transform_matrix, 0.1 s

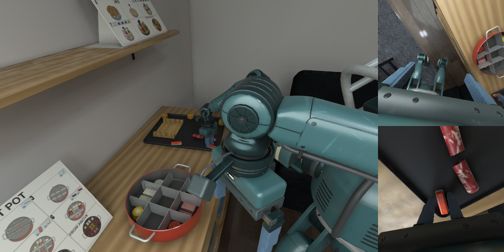R 90 -696 25, -3 8 -100, -90 -43 0, 27. L 413 -52 402, 0 0 -100, 0 -100 0, 110. Base. Camera 574 121 725, -35 -78 -52, -90 44 -6
right matrix: 0.433 -0.901 -0.035 0.090 -0.897 -0.435 0.078 -0.696 -0.085 -0.003 -0.996 0.025; gripper: 0.027
left matrix: 1.000 0.000 0.000 0.413 0.000 -1.000 0.000 -0.052 0.000 0.000 -1.000 0.402; gripper: 0.110
base: 0.000 0.000 0.000

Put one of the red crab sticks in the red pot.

right matrix: 0.435 -0.900 -0.036 0.090 -0.897 -0.436 0.076 -0.696 -0.084 -0.001 -0.996 0.020
